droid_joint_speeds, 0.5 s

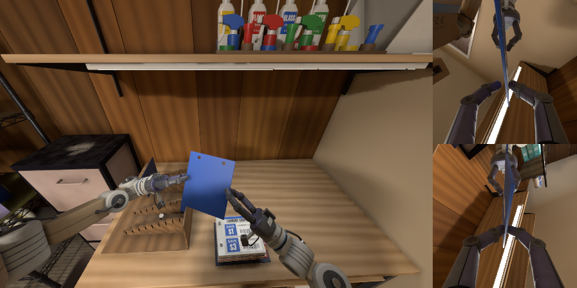R joints -3 19 -26 110 -15 24 -36, 386 -50 1159, 54 71 46, -81 29 51, 0, tips 0 -6 145, 0 8 146. L joints 54 29 -75 59 9 80 16, 439 82 1167, -17 -91 38, 80 -35 -49, 12, tips 0 14 146, 0 -14 147. Torso joints 611. Base. Head -2 32. Camera 105 -3 1502, 85 -3 -53, -3 -100 0

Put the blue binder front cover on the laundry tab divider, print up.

[-0.02, 0.17, -0.02, 0.09, 0.03, -0.11, -0.37, 1.00, 0.000, 0.000, 0.000, 0.000, 0.000, 0.000, 0.11, 0.35, -0.15, -0.01, -0.07, -0.16, 0.03, 0.90, 0.000, 0.000, 0.000, 0.000, 0.000, 0.000, 0.000, 0.000, 0.000, 0.000, 0.00, 0.00]
